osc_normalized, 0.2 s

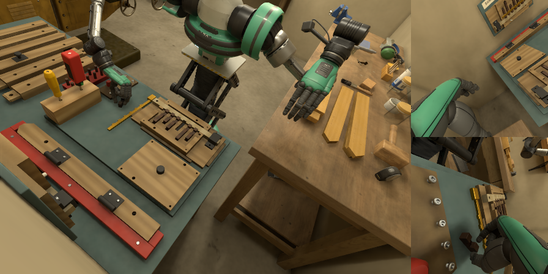R 465 -146 843, 43 24 -87, -50 87 0, 11, tips 15 28 124, 15 65 125, 6 43 75, -10 40 66, -21 39 60. L 314 441 1141, 0 0 -100, -100 1 0, 96, tips 15 12 123, 21 -106 124, 4 -106 125, -13 -107 122, -28 -104 102. Base. Camera 907 410 1515, -61 -20 -77, -54 82 21

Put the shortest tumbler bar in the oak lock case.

[0.002, 0.002, -0.025, 0.000, 0.000, 0.000, 0.76, 0.000, 0.000, 0.000, 0.000, 0.000, 0.000, 0.000, 0.000, 0.000, 0.000, 0.000, 0.000, 0.000, 0.000, 0.000, 0.000, 0.000, 0.000, 0.000, 0.000, 0.000, -1.00, 0.000, 0.000, 0.000, 0.000, 0.000, 0.000, 0.000, 0.000, 0.000, 0.000, 0.000, 0.000, 0.000, 0.000, 0.000, 0.000, 0.000, 0.000]
